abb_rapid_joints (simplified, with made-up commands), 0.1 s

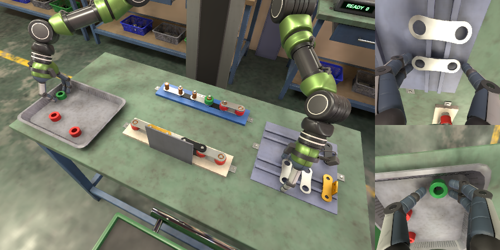R joints 56 4 76 32 -52 125, 374 -565 865, 0 0 -100, -97 25 0, 44, tips 0 -31 145, 12 30 146, -12 29 146. L joints 14 8 70 24 -45 141, 554 308 863, -2 0 -100, 97 -23 -2, 97, tips 0 58 145, 12 -57 147, -12 -57 147. Torso joints 816. Base. Camera 884 43 1439, -62 -9 -78, -18 98 2
T_ROB_R: MoveAbsJ [55.6,4.3,75.5,32.3,-52.2,125.4], v10, fine, tool0;
T_ROB_R: g_MoveTo 43.6;
T_ROB_R: Set_thumb [0.0,-31.0,145.1];
T_ROB_R: Set_index [11.5,29.8,146.5];
T_ROB_R: Set_middle [-11.5,29.5,146.4];
T_ROB_L: MoveAbsJ [14.3,8.4,70.3,24.1,-45.4,140.7], v10, fine, tool0;
T_ROB_L: g_MoveTo 97.3;
T_ROB_L: Set_thumb [0.0,57.8,145.4];
T_ROB_L: Set_index [11.5,-56.7,146.8];
T_ROB_L: Set_middle [-11.5,-56.5,146.8];
Set_torso [815.8];
Set_base [0.0,0.0,0.0];

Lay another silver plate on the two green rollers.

T_ROB_R: MoveAbsJ [55.6,4.2,75.6,32.3,-52.2,125.4], v10, fine, tool0;
T_ROB_R: g_MoveTo 34.6;
T_ROB_R: Set_thumb [0.0,-23.0,145.1];
T_ROB_R: Set_index [11.5,21.8,146.5];
T_ROB_R: Set_middle [-11.5,21.5,146.4];
T_ROB_L: g_MoveTo 97.7;
T_ROB_L: Set_thumb [0.0,57.2,145.3];
T_ROB_L: Set_index [11.5,-56.4,146.7];
T_ROB_L: Set_middle [-11.5,-56.7,146.7];
Set_base [-0.1,-0.1,0.0];
